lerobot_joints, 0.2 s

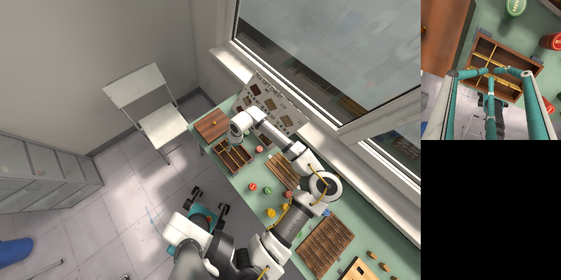R joints 120 18 -99 88 -77 86 7, 565 53 84, 0 0 -100, -46 -89 0, 16, tips 0 -14 199, 12 8 199, -13 8 199. Torso joints 160. Base. Camera 261 24 905, 31 18 -93, 49 -87 0
{"j1.pos": 119.6, "j2.pos": 17.9, "j3.pos": -98.8, "j4.pos": 88.3, "j5.pos": -76.6, "j6.pos": 86.1, "j7.pos": 6.5, "grip.pos": 9, "thumb_x.pos": 0.0, "thumb_y.pos": -13.6, "thumb_z.pos": 198.8, "index_x.pos": 12.1, "index_y.pos": 7.6, "index_z.pos": 199.0, "middle_x.pos": -12.5, "middle_y.pos": 8.0, "middle_z.pos": 199.4, "t1.pos": 160.3, "forward.pos": 0.0, "left.pos": 0.0, "turn_left.pos": 0.0}

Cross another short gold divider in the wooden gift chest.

{"j1.pos": 121.9, "j2.pos": 24.3, "j3.pos": -100.2, "j4.pos": 91.7, "j5.pos": -75.2, "j6.pos": 86.4, "j7.pos": 14.0, "grip.pos": 12, "thumb_x.pos": 0.0, "thumb_y.pos": -16.7, "thumb_z.pos": 199.4, "index_x.pos": 14.3, "index_y.pos": 8.4, "index_z.pos": 198.9, "middle_x.pos": -14.3, "middle_y.pos": 9.2, "middle_z.pos": 199.4, "t1.pos": 160.4, "forward.pos": 0.0, "left.pos": 0.1, "turn_left.pos": 0.0}
